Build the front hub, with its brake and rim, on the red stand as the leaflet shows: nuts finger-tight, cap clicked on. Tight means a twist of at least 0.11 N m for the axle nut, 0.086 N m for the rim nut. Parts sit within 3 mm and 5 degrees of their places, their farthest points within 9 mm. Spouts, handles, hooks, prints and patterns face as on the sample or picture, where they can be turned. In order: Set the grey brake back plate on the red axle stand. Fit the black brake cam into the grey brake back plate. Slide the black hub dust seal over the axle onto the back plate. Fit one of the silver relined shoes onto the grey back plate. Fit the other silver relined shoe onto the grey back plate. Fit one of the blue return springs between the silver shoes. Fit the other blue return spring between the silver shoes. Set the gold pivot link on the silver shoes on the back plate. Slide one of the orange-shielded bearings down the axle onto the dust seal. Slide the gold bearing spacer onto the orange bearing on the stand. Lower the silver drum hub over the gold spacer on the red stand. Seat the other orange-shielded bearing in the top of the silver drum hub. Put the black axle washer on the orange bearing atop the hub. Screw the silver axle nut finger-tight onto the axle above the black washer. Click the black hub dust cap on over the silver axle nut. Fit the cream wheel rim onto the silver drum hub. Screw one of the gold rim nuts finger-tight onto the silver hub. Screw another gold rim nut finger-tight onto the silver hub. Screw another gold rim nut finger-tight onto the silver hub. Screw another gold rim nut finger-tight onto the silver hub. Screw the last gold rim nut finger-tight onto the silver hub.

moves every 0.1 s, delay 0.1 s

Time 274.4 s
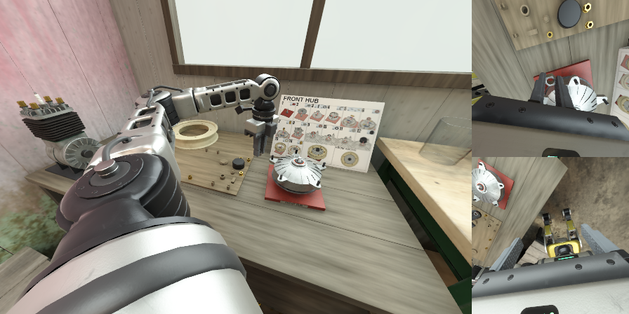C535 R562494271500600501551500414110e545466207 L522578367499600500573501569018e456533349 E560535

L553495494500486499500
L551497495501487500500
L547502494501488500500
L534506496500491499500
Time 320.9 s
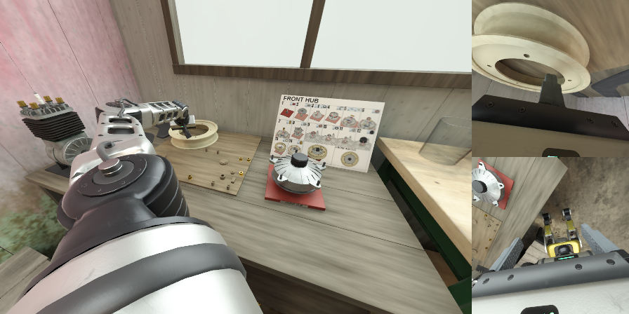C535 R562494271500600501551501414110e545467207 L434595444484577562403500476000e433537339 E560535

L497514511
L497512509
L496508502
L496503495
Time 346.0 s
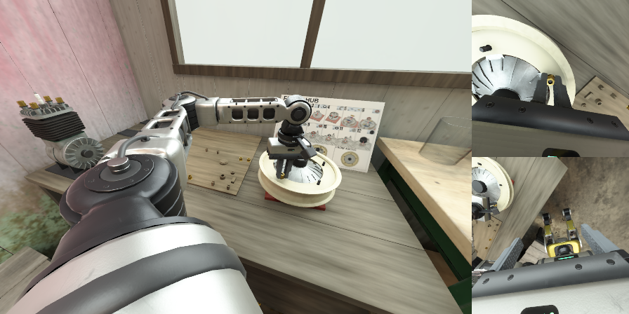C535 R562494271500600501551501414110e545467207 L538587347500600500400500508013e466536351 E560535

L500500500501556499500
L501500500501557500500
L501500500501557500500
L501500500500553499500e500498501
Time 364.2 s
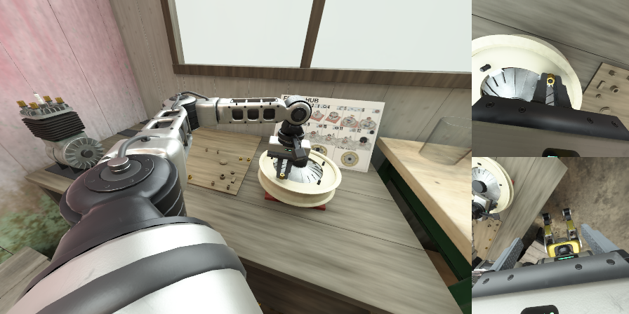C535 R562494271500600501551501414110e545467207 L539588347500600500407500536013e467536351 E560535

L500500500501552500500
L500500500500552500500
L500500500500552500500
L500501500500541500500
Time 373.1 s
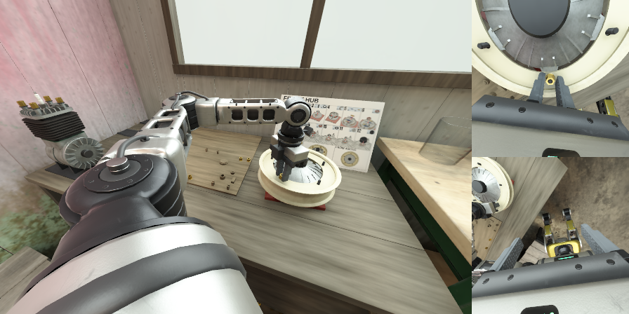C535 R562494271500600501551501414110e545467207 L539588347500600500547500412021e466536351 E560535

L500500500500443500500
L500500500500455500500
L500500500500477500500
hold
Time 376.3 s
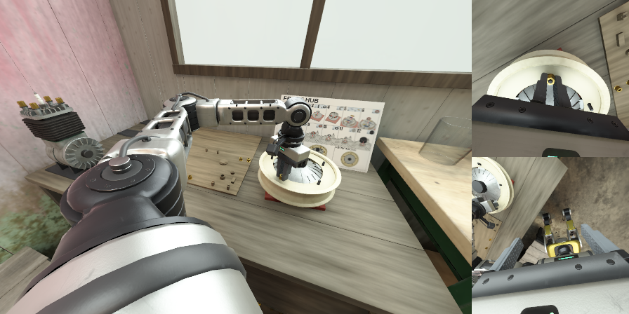C535 R562494271500600501551501414110e545467207 L539588347500600500458500591013e467537351 E560535

L499500500500520500500
hold
hold
L500500500500500500510
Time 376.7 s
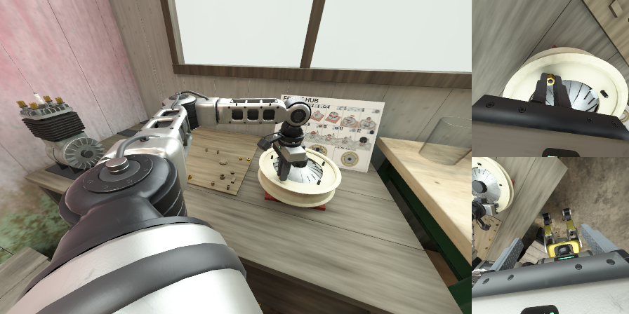C535 R562494271500600501551501414110e545467207 L539588347500600500484500599013e466536351 E560535

L500500500500500500508
hold
hold
L500500500500497500500
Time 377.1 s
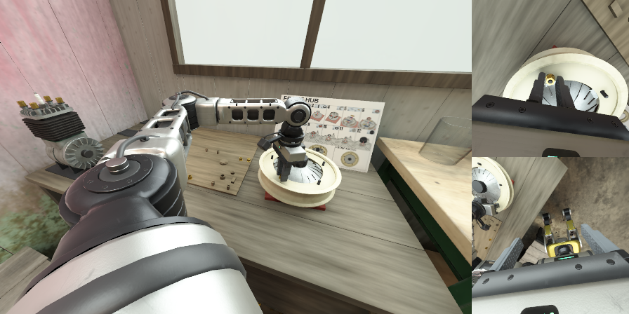C535 R562494271500600501551501414110e545467207 L539588347500600500484500599021e466536351 E560535

L500500500500481500500
L500500500500463500500
L500500500500454500500
L500500500500452499500
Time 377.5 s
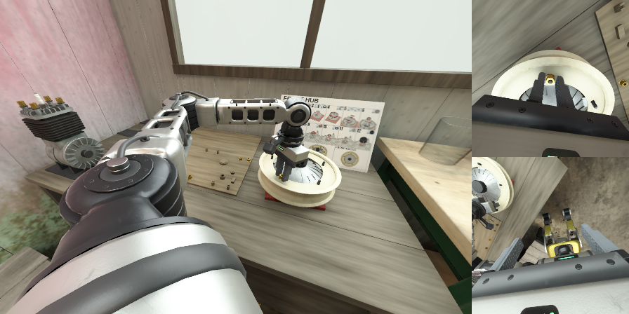C535 R562494271500600501551501414110e545467207 L539588347500600500450500587021e466536351 E560535

L500500500500452500500
L500500500500456500500e500497501
L500500500500472500500
hold
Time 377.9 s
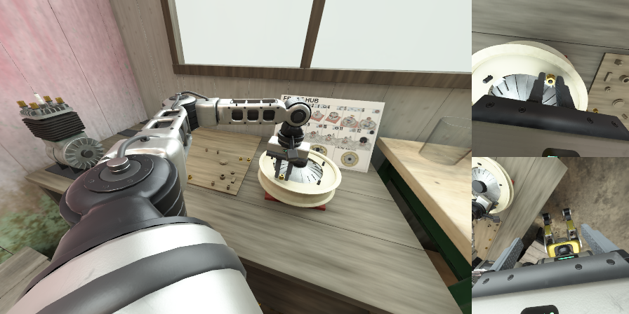C535 R562494271500600500551501414110e545467207 L539588347500600500408500539021e466536351 E560535

hold
L500500500500500500479
hold
hold
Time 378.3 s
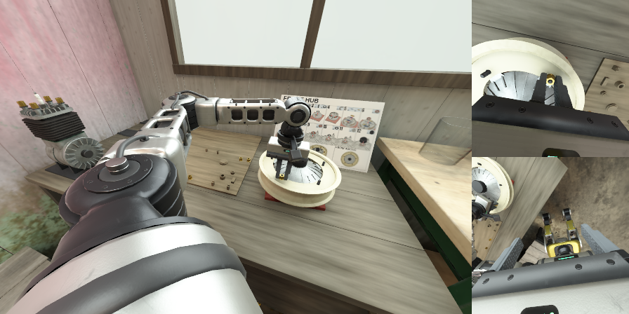C535 R562494271500600501551501414110e545467207 L538588347500600500406500535013e466536351 E560535

hold
L500500500500504500500
L500500500500520500500
L500500500500539500500
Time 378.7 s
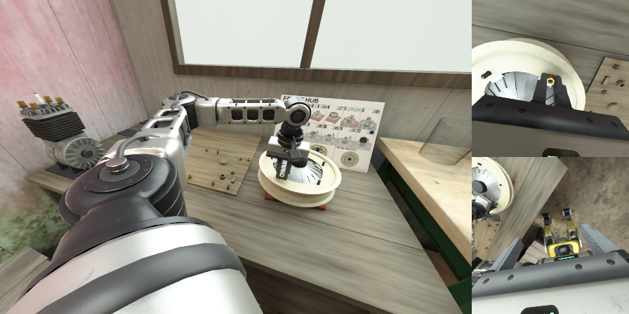C535 R562494271500600501551501414110e545467207 L539588347501600500408500540013e466536351 E560535

L500500500500548500500
L500500500500546500500
L500500500500530500500
hold
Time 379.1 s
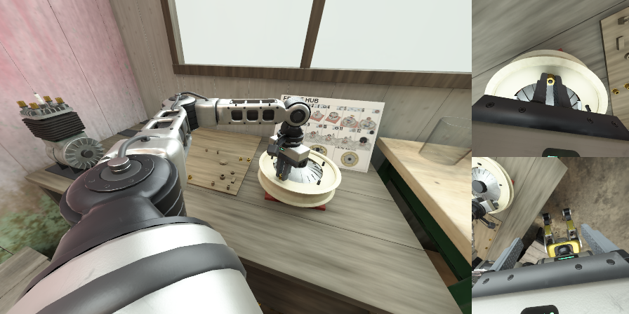C535 R562494271500600501551501414110e545467207 L538588347501600500445500584013e466536351 E560535

hold
L501500499500501500500
L501500499500503500500
L500500499500512500500
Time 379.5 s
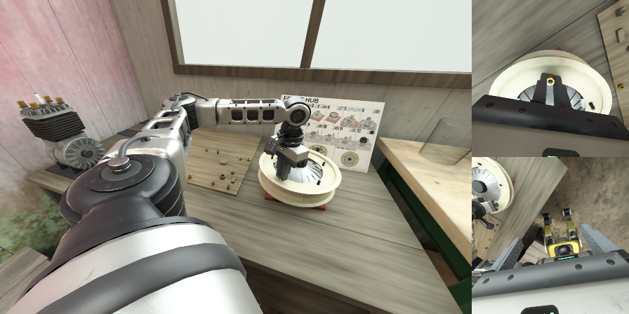C535 R562494271500600501551501414110e545467207 L538588348500600500454500589013e466536351 E560535

L500500499500521500500
L501500499500517500500
hold
L501500499
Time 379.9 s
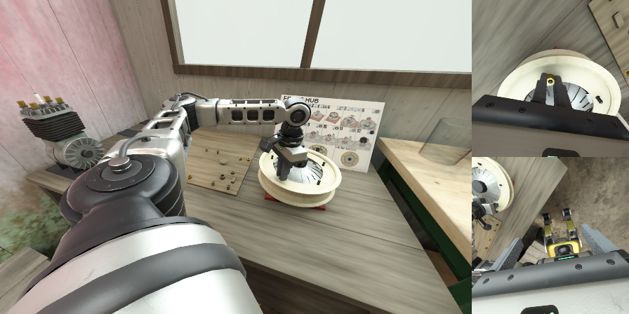C535 R562494271500600501551501414110e545467207 L538588348500600500471500596013e466537351 E560535

hold
L501500499500502500510
L501500499500502500508
hold
hold
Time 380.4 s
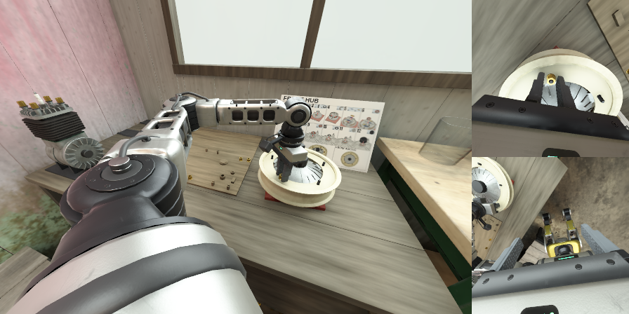C535 R562494271500600501551501414110e545467207 L539588347500600500474500596022e467537351 E560535

L500499500
L500492500
L498484501500499499511
L491482503500495500500
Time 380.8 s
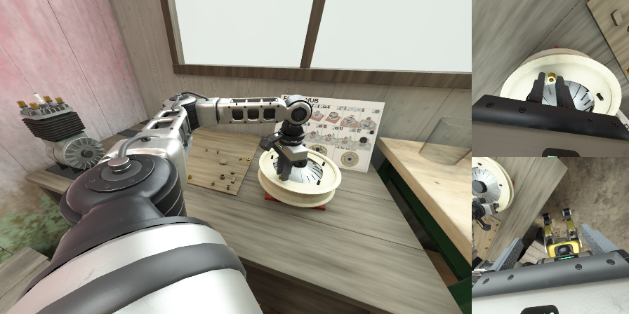C535 R562494271500600501551501414110e545467207 L539586347500600500474500597024e467536351 E560535

L483485505500491500500
L474489507500487500500
L467493509500483500500
L464497510500482500500
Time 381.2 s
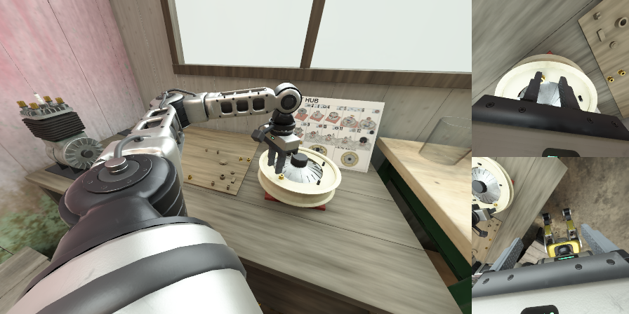C535 R562494271500600501551501414110e545467207 L530580350501600500460500592032e460535350 E560535

L464499510500482500500
L464500510500482501500
L464502510500481501500
L464505510500481500500
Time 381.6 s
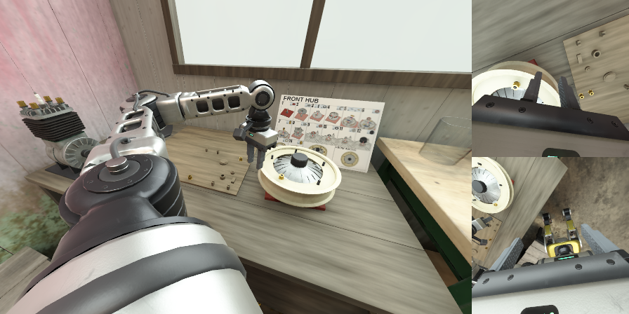C535 R562494271500600501551501414110e545467207 L515580354500600501437500577032e445535346 E560535

L464507510500482500500
L464508510500482501500e472502483
L465508510500482501500e474503482
L465509510500482500500e475502481
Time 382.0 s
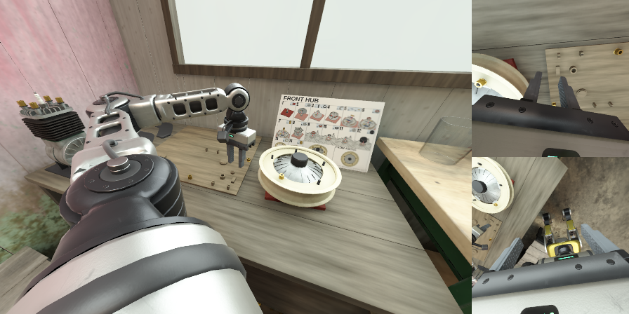C535 R562493271500600501551501414110e545466207 L499582358500600501418499557032e432534338 E560534

L464510510500482500500e476500480
L464512509500482500500e478500480
L464513510500482500500e480500480
L464514510500482500500e482500480
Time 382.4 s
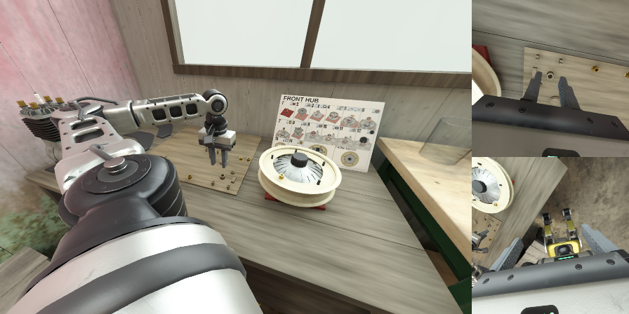C535 R562494271500600500551500414110e545467207 L484587362500600500406500533032e422535329 E560535

L464515510500482500500e484500481
L464516510500482500500e486500482
L464517510500481501500e488499484
L464518510500482501500e489500485
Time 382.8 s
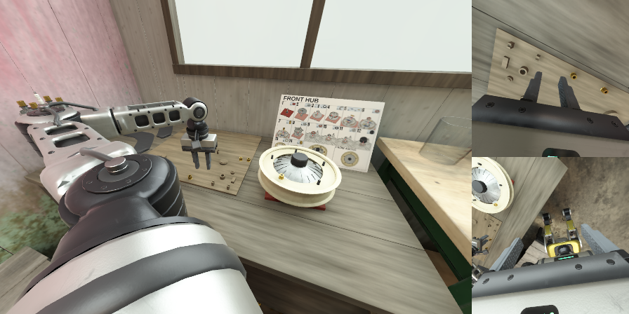C535 R562494271500600501551501414110e545467207 L469594367500600500400500507032e415535321 E560535

L466518510500483500500
L472515508500486500500
L480511505500490500500
L490506503501495500500
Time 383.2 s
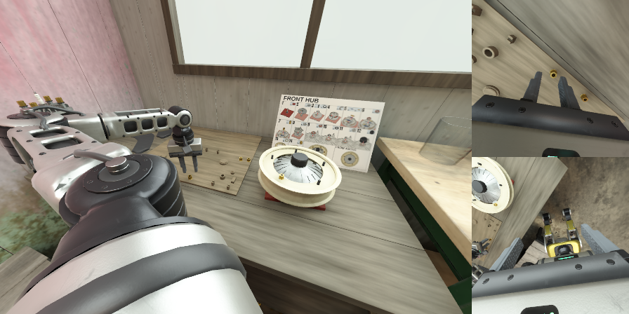C535 R562494271500600501551501414110e545467207 L456601370500600500401500483032e411535316 E560535

L497502501
hold
L500500500500500501500
hold
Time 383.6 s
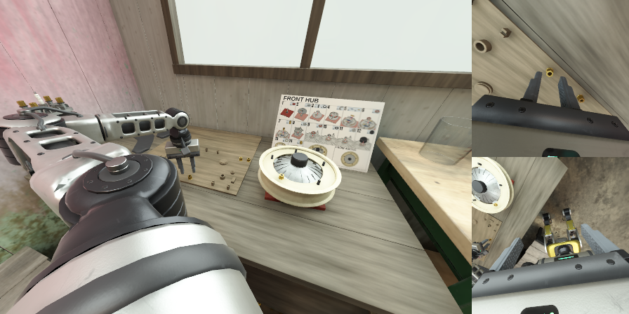C535 R562494271500600501551501414110e545467207 L454602371500600500402500481032e410535315 E560535

hold
L501509500500500499500
L501518501499500499500
L501520501
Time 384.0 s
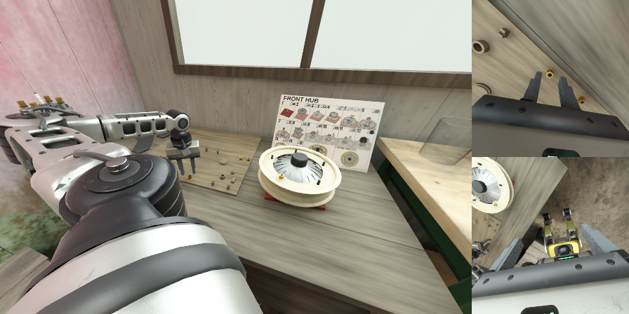C535 R562494271500600501551501414110e545467207 L454605371500600500402500481032e411535315 E560535

L501516500
L500508500
hold
L500500500
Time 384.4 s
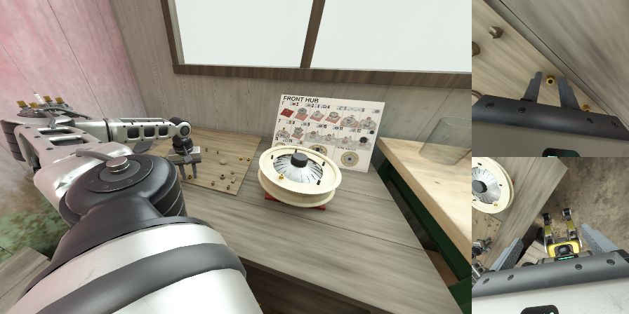C535 R562494271500600501551501414110e545467207 L454610371500600500402500481032e412535317 E560535

L500500500500500500468
hold
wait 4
L500499500
L500493500
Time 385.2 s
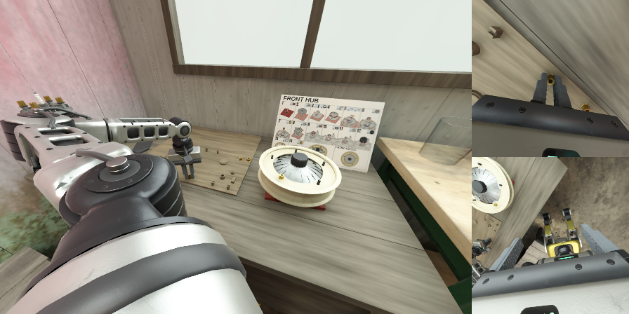C535 R562494271500600501551501414110e545467207 L454610371500600499402500481013e412535317 E560535

L502486500500499500500e498502496
L509480499500496500500
L518478499500493500500
L532477498500488500500
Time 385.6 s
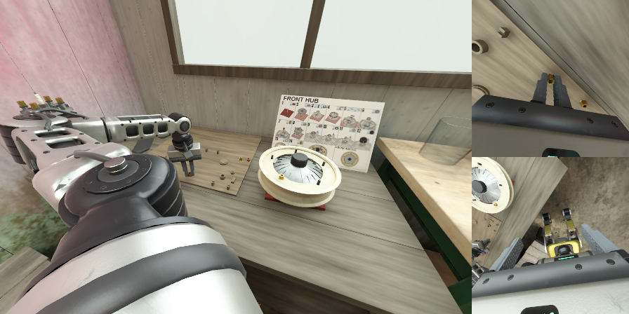C535 R562494271500600501551500414110e545467207 L456605371500600500402500478013e411536316 E560535

L542477498500483500500
L547477498500481500500
L548478498500481500500
L547479498500481500500
